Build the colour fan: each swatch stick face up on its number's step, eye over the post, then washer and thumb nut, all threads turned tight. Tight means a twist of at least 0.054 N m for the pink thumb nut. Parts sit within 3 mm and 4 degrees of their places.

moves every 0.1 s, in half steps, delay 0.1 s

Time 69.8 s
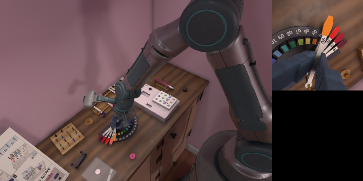C547 R465682363467595499406467498006e536543338

R502510499
R502510499
R504510499
R504510499501500502500
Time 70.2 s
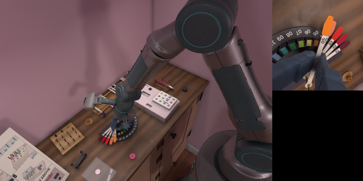C547 R465684363467594499406467498006e534544339

R502506499
R502502499500500500505
R502498499500500500500
hold
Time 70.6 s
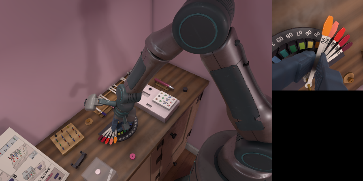C547 R465686363467594499406467498008e533545340

hold
hold
hold
R502484501
R502466501
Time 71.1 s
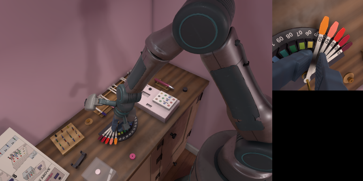C547 R465686363467594499406467498011e533545340

R502436499
R504416501
R512410513502496499500
R522422529501494498500
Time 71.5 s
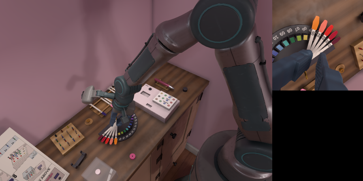C547 R465672364467594500406467497011e541540336

R532450552501488498500
R539474570501484496500
R549492593501480496500
R557498609503476495500
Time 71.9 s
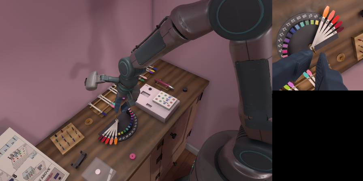C547 R472663376469595497406469488011e549536337

R562498618503474495500
R559498623505474495500
R555498624505474495500
R553500625502472493500
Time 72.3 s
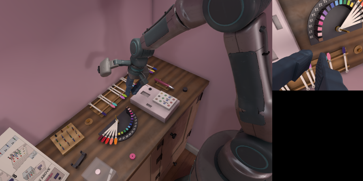C547 R484663400472596494409472470011e551539349

R549498626503472495500
R546500629503474495500
R542498628503474495500
R540500628503474495500
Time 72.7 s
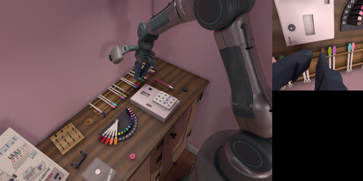C547 R494663427477597489416475452011e551547364

R536500629503472497500
R533504628501472498500
R529516625501474498500
R525534618501476498500
